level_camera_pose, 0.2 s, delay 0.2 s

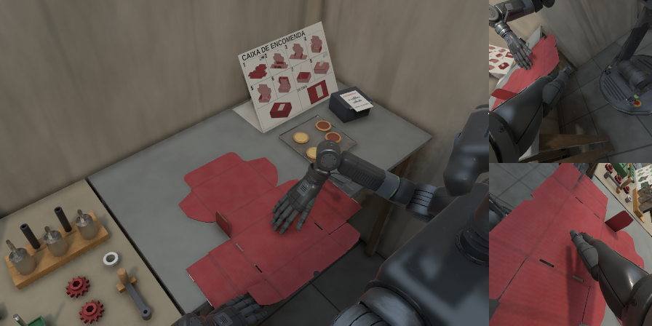R 187 985 756, 17 98 12, -82 21 -53, 30, tips 56 104 75, 27 144 96, 4 153 102, -17 145 97, -40 123 85. L -28 1011 391, 3 100 4, -74 5 -67, 28, tips 56 -104 74, 26 -141 100, 4 -152 103, -18 -145 97, -40 -123 85. Base. Camera 1838, 0 71 71, 100 0 0
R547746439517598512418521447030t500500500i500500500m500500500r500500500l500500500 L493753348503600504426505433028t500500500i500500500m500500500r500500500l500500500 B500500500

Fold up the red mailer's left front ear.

R548748439522597514419526447015i500500501m502487512 L501742354504600504426505433029i500497497m500498498l500500501
